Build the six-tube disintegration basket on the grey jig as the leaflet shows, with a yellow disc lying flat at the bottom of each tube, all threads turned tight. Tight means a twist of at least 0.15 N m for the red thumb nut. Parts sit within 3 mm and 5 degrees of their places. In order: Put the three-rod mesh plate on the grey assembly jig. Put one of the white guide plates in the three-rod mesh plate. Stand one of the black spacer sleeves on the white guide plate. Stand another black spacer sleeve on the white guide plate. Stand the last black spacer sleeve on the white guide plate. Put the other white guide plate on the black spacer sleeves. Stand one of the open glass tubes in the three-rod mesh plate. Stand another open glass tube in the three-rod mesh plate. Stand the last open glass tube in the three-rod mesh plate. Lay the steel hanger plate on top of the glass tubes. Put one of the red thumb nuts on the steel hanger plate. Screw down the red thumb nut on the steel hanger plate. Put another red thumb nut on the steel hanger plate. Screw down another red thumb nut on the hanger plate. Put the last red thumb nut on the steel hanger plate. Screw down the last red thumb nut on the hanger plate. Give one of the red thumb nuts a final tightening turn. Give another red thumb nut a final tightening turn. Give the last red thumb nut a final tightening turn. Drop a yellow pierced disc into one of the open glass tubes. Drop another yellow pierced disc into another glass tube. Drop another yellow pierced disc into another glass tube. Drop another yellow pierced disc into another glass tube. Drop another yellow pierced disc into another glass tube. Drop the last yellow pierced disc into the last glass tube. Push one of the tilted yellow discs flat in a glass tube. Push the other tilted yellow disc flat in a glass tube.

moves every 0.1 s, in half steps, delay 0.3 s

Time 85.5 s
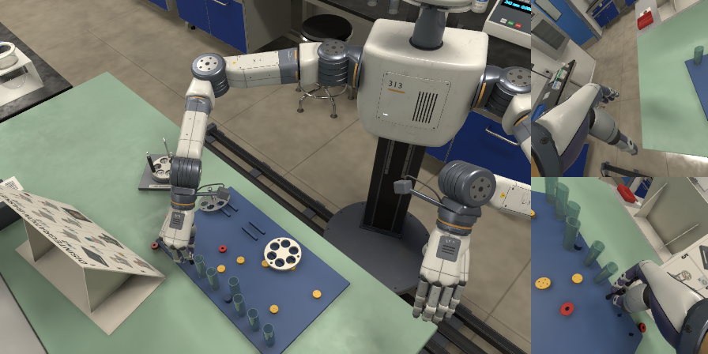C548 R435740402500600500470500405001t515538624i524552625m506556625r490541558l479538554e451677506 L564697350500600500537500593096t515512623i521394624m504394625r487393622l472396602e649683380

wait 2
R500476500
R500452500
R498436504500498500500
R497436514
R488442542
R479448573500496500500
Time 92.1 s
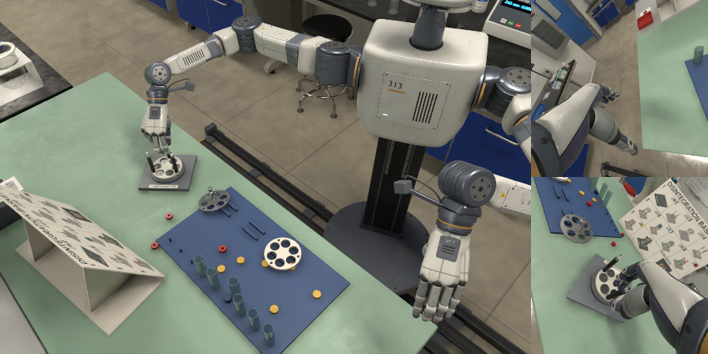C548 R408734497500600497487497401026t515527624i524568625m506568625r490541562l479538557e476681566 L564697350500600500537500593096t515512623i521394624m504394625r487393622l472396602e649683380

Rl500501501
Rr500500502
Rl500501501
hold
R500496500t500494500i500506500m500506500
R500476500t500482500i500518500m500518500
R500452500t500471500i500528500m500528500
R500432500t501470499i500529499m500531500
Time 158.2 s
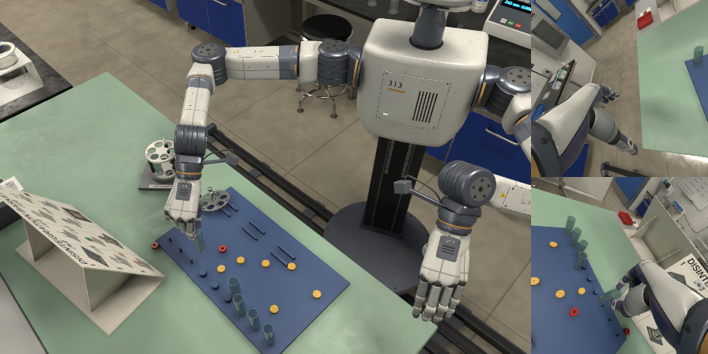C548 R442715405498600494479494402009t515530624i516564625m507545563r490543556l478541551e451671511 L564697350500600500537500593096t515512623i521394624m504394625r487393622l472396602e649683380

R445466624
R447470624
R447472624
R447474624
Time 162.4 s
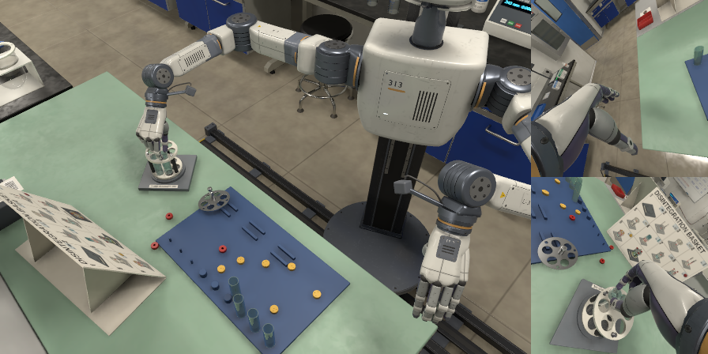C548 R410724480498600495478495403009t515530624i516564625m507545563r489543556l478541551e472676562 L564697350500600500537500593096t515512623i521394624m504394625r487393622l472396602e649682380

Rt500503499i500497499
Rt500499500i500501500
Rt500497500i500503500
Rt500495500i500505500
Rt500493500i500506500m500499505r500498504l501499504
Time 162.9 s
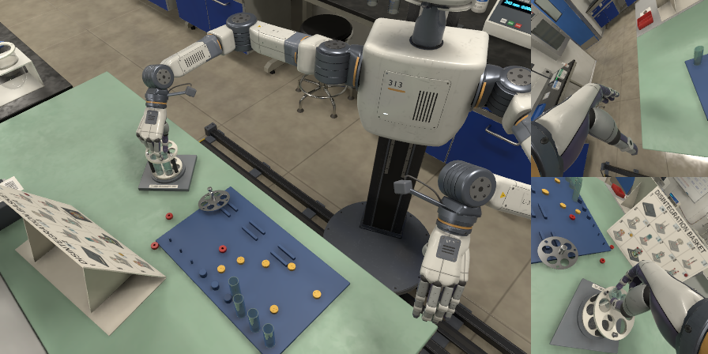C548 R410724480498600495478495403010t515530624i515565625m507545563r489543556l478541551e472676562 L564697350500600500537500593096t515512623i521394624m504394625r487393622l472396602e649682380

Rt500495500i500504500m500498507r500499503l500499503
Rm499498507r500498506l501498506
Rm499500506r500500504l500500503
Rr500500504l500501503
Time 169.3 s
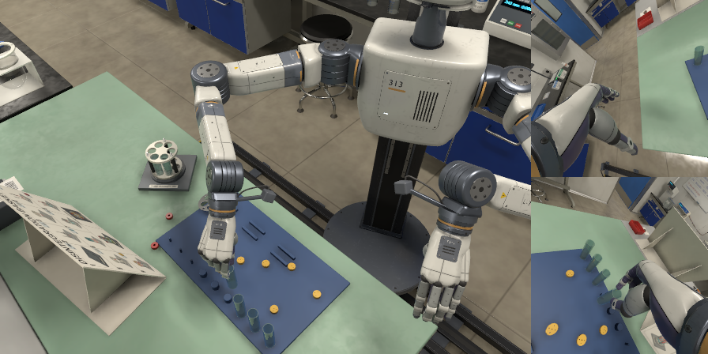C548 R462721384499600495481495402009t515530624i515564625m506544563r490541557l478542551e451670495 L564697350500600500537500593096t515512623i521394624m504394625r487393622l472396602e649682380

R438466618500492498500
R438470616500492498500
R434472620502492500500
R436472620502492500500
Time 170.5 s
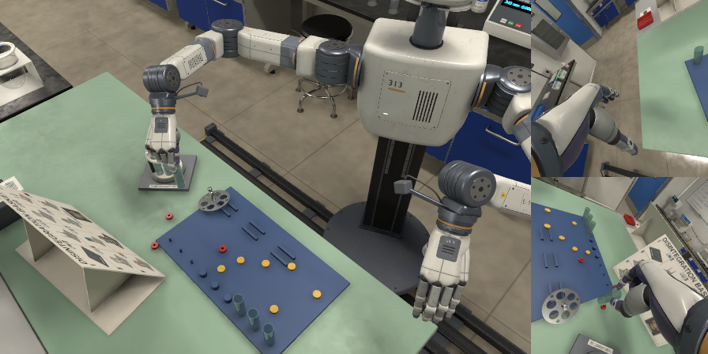C548 R426704450500600494495494400009t515530624i515564625m506545562r490542556l478542551e462672548 L564697350500600500537500593096t515512623i521394624m504394625r487393622l472396602e649683380

R436488618502494500500
R442494608500494500500
R451504590500494500500
R468518561
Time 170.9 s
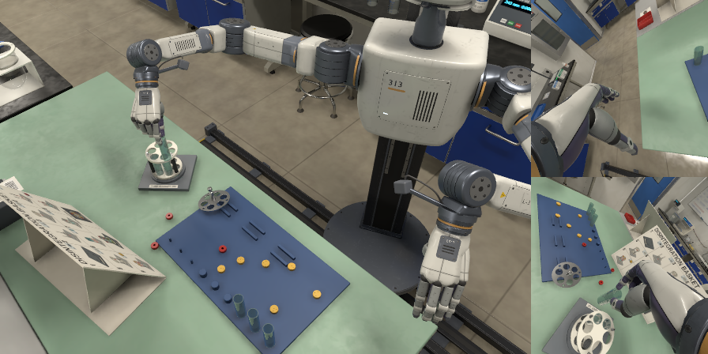C548 R413700474501600494501494400009t515530624i515564625m506545562r490542556l478542551e466675555 L564697350500600500537500593096t515512623i521394624m504394625r487393622l472396602e649682380

R483532529
R494534508
R500520500502500500500
hold
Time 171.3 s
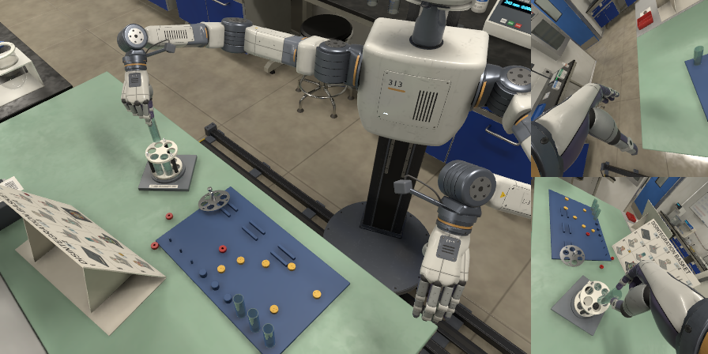C548 R404701492501600493505493400009t515530624i515564625m506545562r490542556l478542551e467675556 L564697350500600500537500593096t515512623i521394624m504394625r487393622l472396602e649682380

hold
hold
hold
R500504498
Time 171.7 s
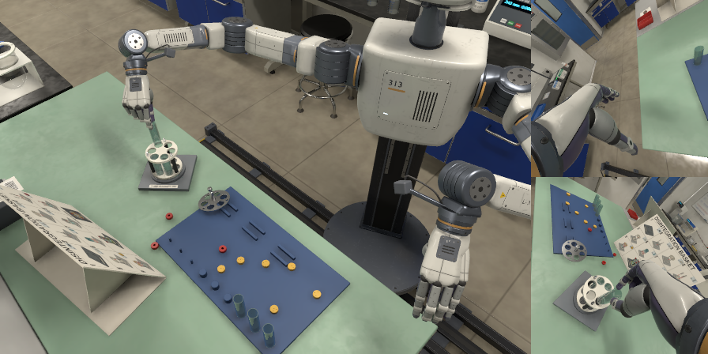C548 R403705493502600494505494400009t515530624i515564625m506545562r490542556l478542551e467675557 L564697350500600500537500593096t515512623i521394624m504394625r487393622l472396602e649682380

R500508498
R500510500502500500500
R500508500
R500508500
R500508500
R500508500
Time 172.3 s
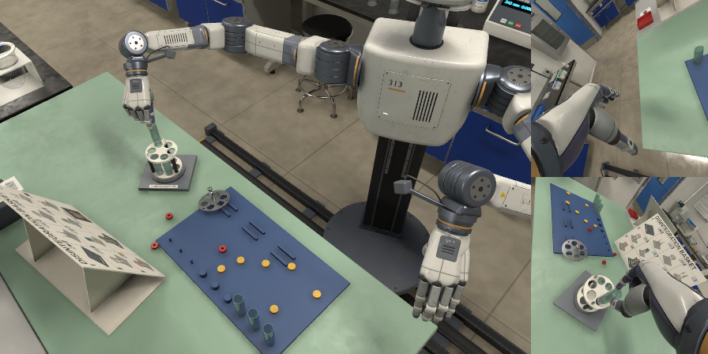C548 R403706493502600495505495400009t515530624i515564625m506545562r490542556l478542551e467675557 L564697350500600500537500593096t515512623i521394624m504394625r487393622l472396602e649682380

R500508500
R500508500
hold
hold
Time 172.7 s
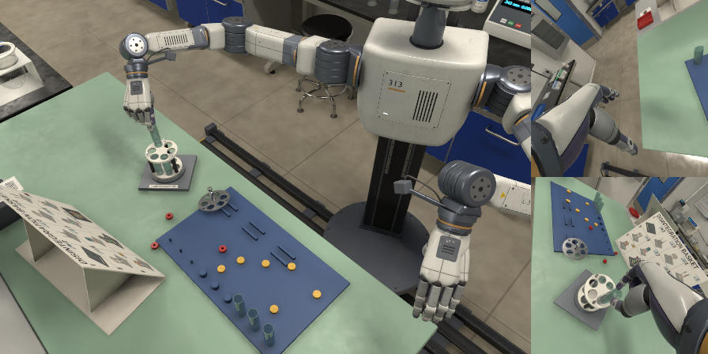C548 R403708493502600495505495400009t515530624i515564625m506545562r490542556l478542551e468675557 L564697350500600500537500593096t515512623i521394624m504394625r487393622l472396602e649682380

hold
R500520500
R500542500
R500556502
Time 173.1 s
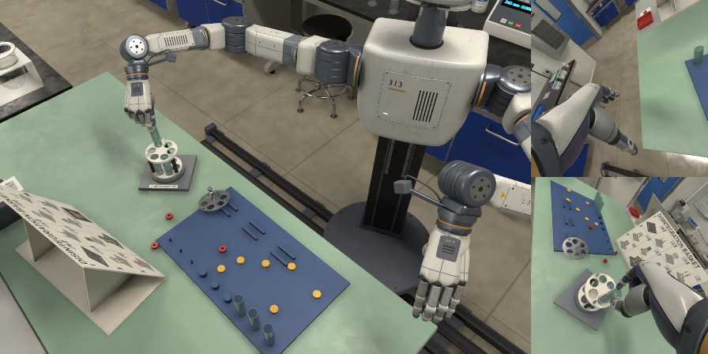C548 R403709493502600495505495400009t515530624i515564625m506545562r490542556l478542551e468675557 L564697350500600500537500593096t515512623i521394624m504394625r487393622l472396602e649682380

R500558502
R500552500
R502544500
R500526500t500512497r499501500e504512502
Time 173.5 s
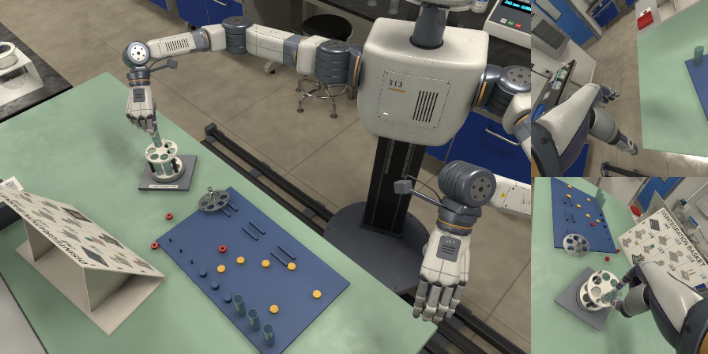C548 R403717493502600495505495400009t515530624i515564625m506545562r490542556l478542551e468676558 L564697350500600500537500593096t515512623i521394624m504394625r487393622l472396602e649682380

Re502512500
hold
hold
hold
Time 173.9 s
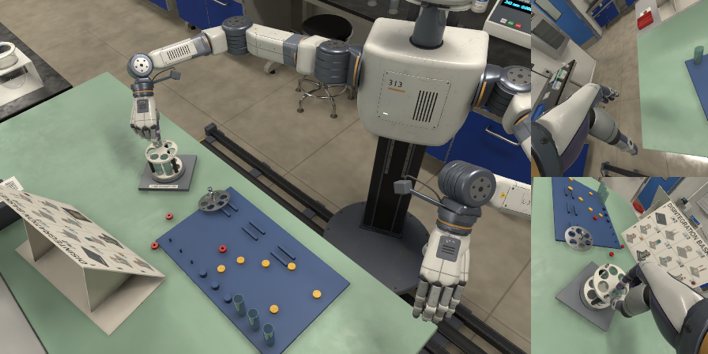C548 R403724493502600495505495400009t515530624i515564625m506545562r490542556l478542551e469677558 L564697350500600500537500593096t515512623i521394624m504394625r487393622l472396602e649682380

Rt500506498i501494498
R500500500t501500500i500499500
Rt500498500i500502500
Rt500496500i500504500
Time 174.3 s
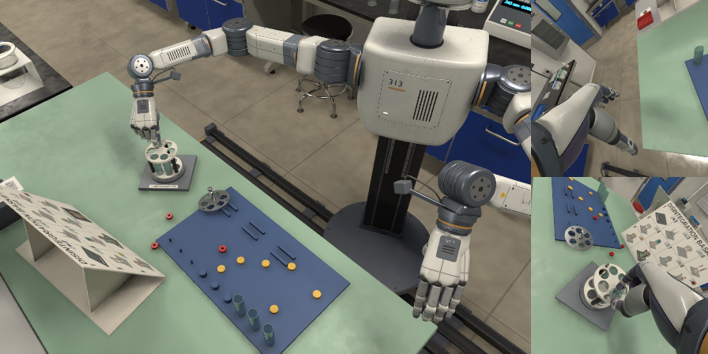C548 R403724493501600495505495400009t515531624i515565625m506545562r489543556l478542551e469678558 L564697350500600500537500593096t515512623i521394624m504394625r487393622l472396602e649682380

Rt500493500i500507500m500499503r500499502l500499501
Ri500505500m500499506r500500504l501497503
Rr500499504l500499504
Rm500500506r501497504l501499503
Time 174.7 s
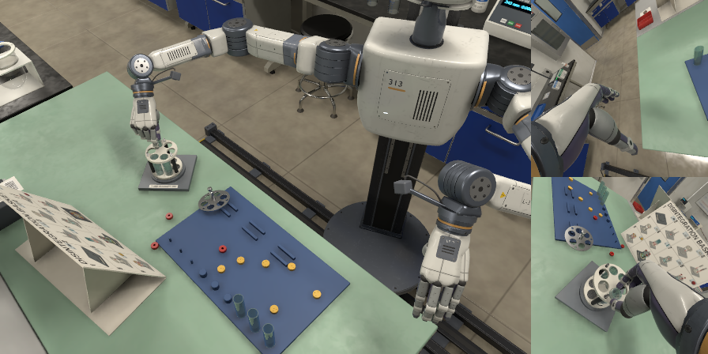C548 R403724493501600495505495400013t515528624i515567625m506545562r489543556l478542551e469678558 L564697350500600500537500593096t515512623i521394624m504394625r487393622l472396602e649682380

Rm500500506r501498504l500501504
Rr500499505l501499504
Rl501499504
Rm500500501
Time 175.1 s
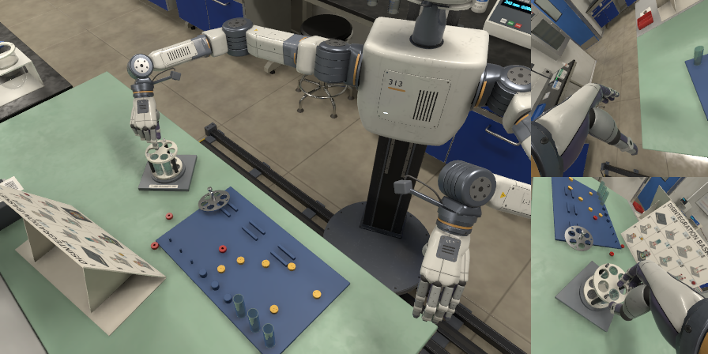C548 R403724493501600495505495400021t515522624i515572625m506544569r490541561l478540555e469678558 L564697350500600500537500593096t515512623i521394624m504394625r487393622l472396602e649682380

Rl500500501
R500498500
R502482498m500500501
R506464490
R519460463
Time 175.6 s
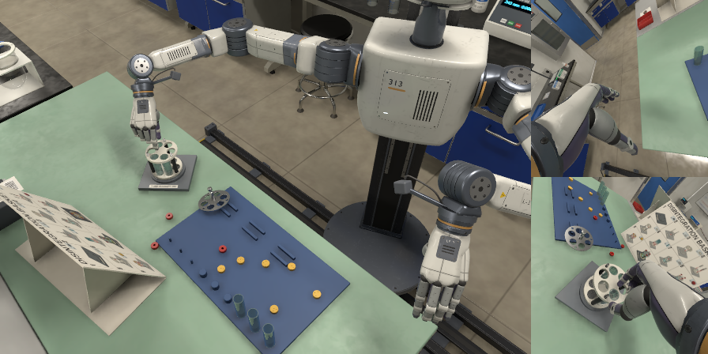C548 R403724493501600495505495400021t515522624i515572625m506544574r490540566l479539559e469678558 L564697350500600500537500593096t515512623i521394624m504394625r487393622l472396602e649682380

R534470435500500502500
R549480404500502502500
R556486388
R562490378498502500500
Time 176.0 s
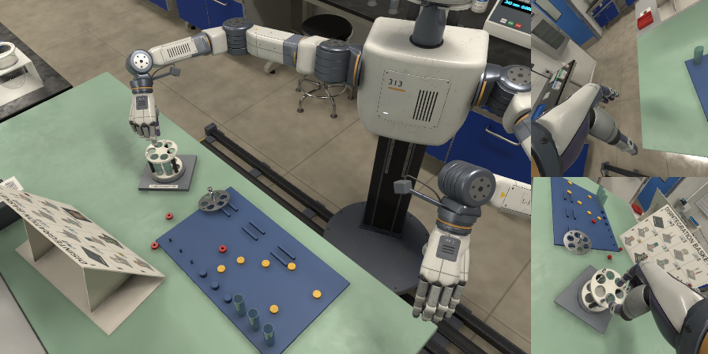C548 R405718489501600495505495400021t515522624i515572625m506544574r490540566l478539559e468677558 L564697350500600500537500593096t515512623i521394624m504394625r487393622l472396602e649682380

R564494378498502500500
R564496378
R563498376500502500500
R561500376500504500500
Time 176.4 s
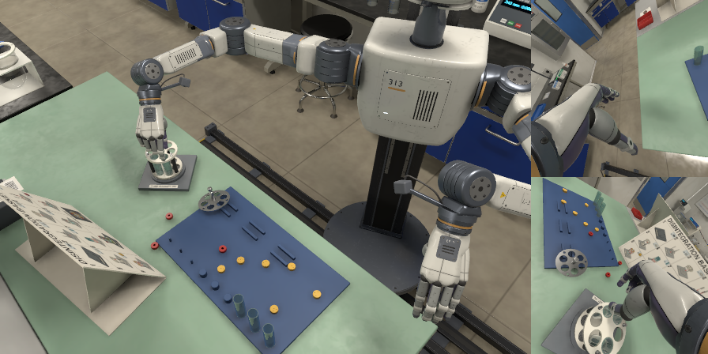C548 R415716470500600495504495400021t515522624i515572625m506544574r490540566l478539559e466675555 L564697350500600500537500593096t515512623i521394624m504394625r487393622l472396602e649682380

R563500376
R563502376498502500500
R563502376498502500500
R563504376
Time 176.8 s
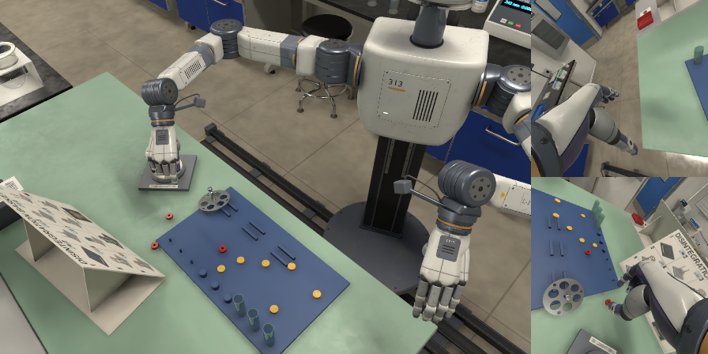C548 R427715446500600496502496400021t515522624i515572625m506544574r490540566l478539559e460672545 L564697350500600500537500593096t515512623i521394624m504394625r487393622l472396602e649682380

R563504376
R564506378500502502500
R562508378500504502500e488490388
R562510378e494488388
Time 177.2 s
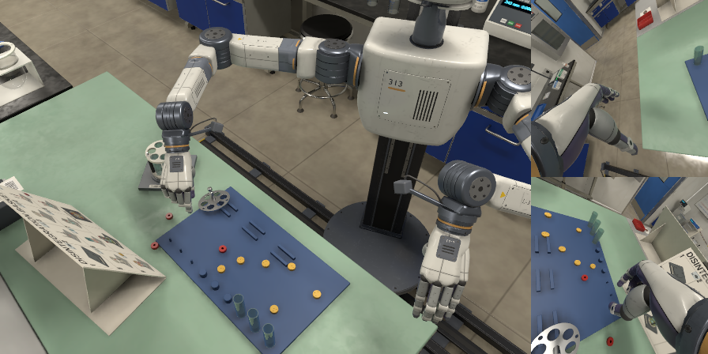C548 R439716422500600495500495400021t515522624i515572625m506544574r490540566l478539559e454670528 L564697350500600500537500593096t515512623i521394624m504394625r487393622l472396602e649682380

R562510378498502500500e504486380
R564512378498502500500
R562514380
R558516386498504502500
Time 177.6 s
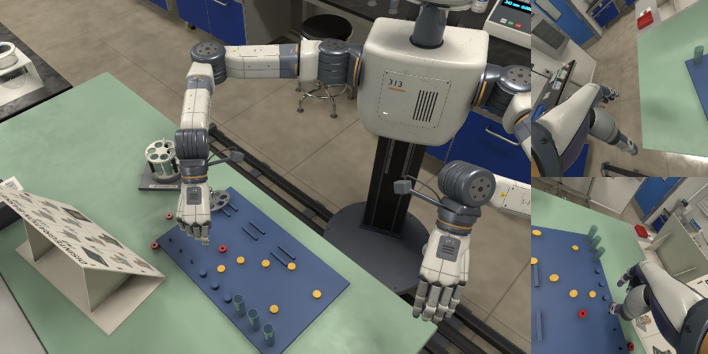C548 R452717398500600495499495400021t515522624i515572625m506544574r490540566l478539559e451668506 L564697350500600500537500593096t515512623i521394624m504394625r487393622l472396602e649682380

R550524400
R535528431
R521530459
R505522486
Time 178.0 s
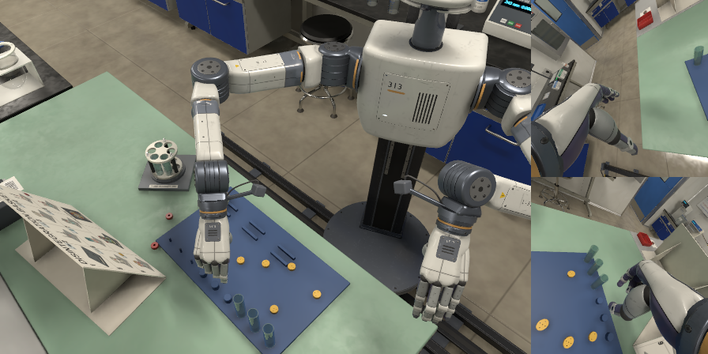C548 R464720374500600495497495400021t515522624i515572625m506544574r490540566l478539559e454667483 L564697350500600500537500593096t515512623i521394624m504394625r487393622l472396602e648683380

hold
hold
hold
hold
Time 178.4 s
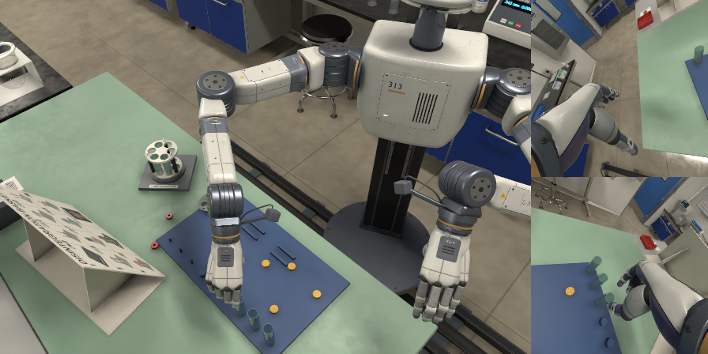C548 R469725364499600495497495400021t515522624i515572625m506544574r490540566l478539559e458669472 L564697350500600500537500593096t515512623i521394624m504394625r487393622l472396602e649683380

R500516502502500498500
R498528502
R498534502
R500528500
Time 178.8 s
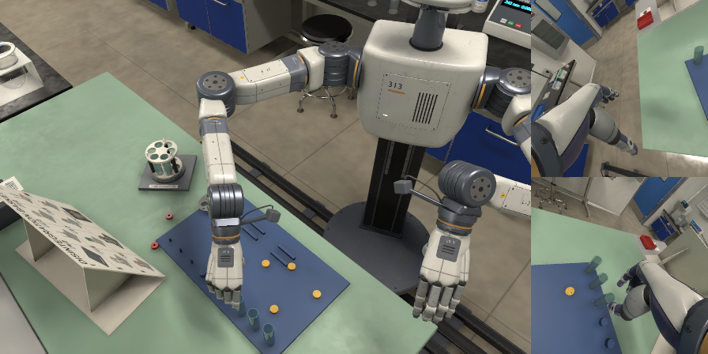C548 R469725364499600494496494400021t515522624i515572625m506544574r490540566l478539559e458669473 L564697350500600500537500593096t515512623i521394624m504394625r487393622l472396602e649683380

R502518502
hold
R500500500
hold
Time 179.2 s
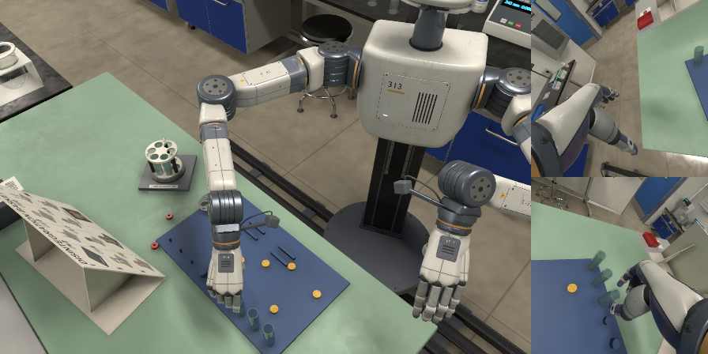C548 R469731365500600495496495400021t515522624i515572625m506544574r490540566l478539559e458672472 L564697350500600500537500593096t515512623i521394624m504394625r487393622l472396602e649683380

hold
Rt500511500i500489500
hold
Rt500502500i500498500
Rt501505498i501495498m500500499r500500499l501500499
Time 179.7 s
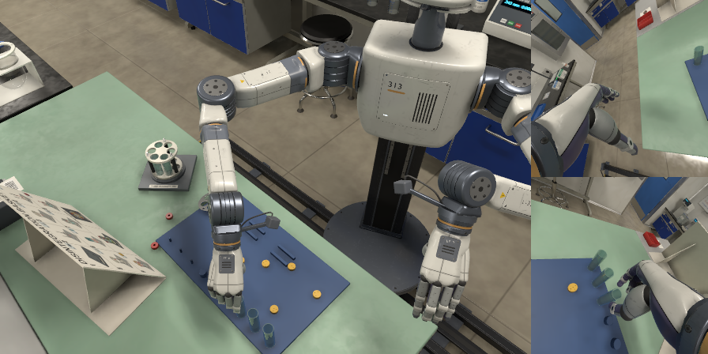C548 R469732365500600495496495400020t515522624i515572625m506544574r490540566l478539559e458672472 L564697350500600500537500593096t515512623i521394624m504394625r487393622l472396602e649683380

Rt501510497i501490497m500500497r500500497l501500497
Rt501513497i501488497
Rm500500497r500500497l501500497
Rt501513497i502489497m500500497r500500497l501501497
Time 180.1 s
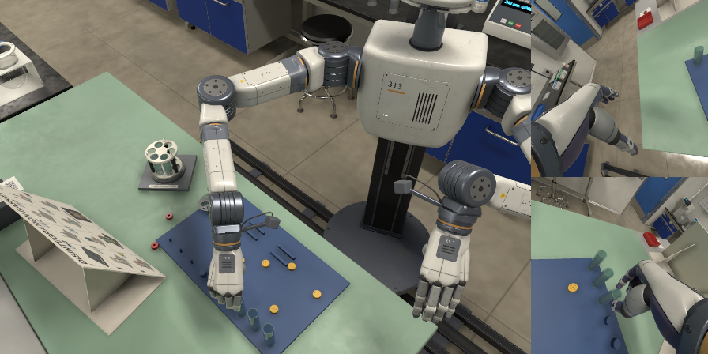C548 R469732365500600495496495400010t515529624i516565625m506544574r490540565l479539559e458672472 L564697350500600500537500593096t515512623i521394624m504394625r487393622l472396602e649683380

Rt501512497m500500497
Rm500500497r500500497l500500498
Rm500500497r500501497l500500498
R500496500
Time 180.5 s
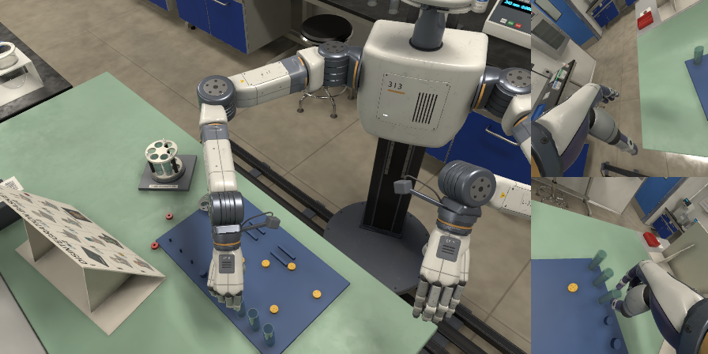C548 R469732365500600495496495400009t515530624i515564625m507544570r490540561l479540555e458672472 L564697350500600500537500593096t515512623i521394624m504394625r487393622l472396602e649683380

R500478500m500500497r500501498l500501498
R498458504
R489448524m500500497r500501498l500501499
R476452551
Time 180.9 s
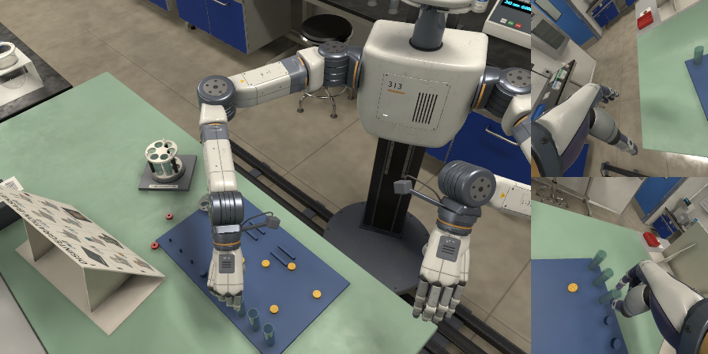C548 R469731365500600495496495400009t515530624i516564625m507544566r490540558l479540553e458672472 L564697350500600500537500593096t515512623i521394624m504394625r487393622l472396602e649683380

R461454583e473478585
R452456606m500501499r499502499l500501500
R446456620
R445460624
